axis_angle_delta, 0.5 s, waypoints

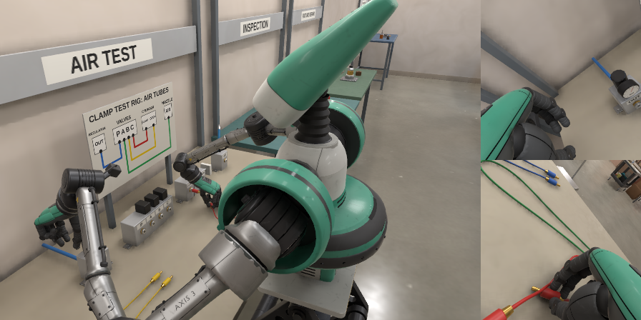R 456 -355 21, 0 0 -100, -90 -45 0, 5, tips 16 38 123, 24 60 125, 6 56 125, -10 40 63, -21 39 56. L 501 242 253, 0 0 -100, -100 0 0, 24, tips 15 -27 124, 24 -66 125, 6 -66 125, -10 -41 66, -21 -39 60. Base. Camera -136 691 798, 37 -82 -44, -91 -41 1

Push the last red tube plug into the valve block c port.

right position: -1.2 5.4 5.4; rotation: 0.00 -0.01 1.00 24.4; gripper: 0.0; thumb: 0.0 0.5 -0.1; index: -0.1 -0.4 -0.1; middle: 0.0 -0.3 -0.1; ring: 0.0 0.1 -0.4; little: 0.0 0.2 -0.3
left position: 0.0 0.0 0.0; gripper: 2.4; thumb: 0.0 0.1 0.0; index: 0.0 0.1 0.0; middle: 0.0 -0.1 0.0; ring: 0.0 0.0 -0.1; little: 0.1 0.0 -0.1
base: 0.0 0.0 0.0
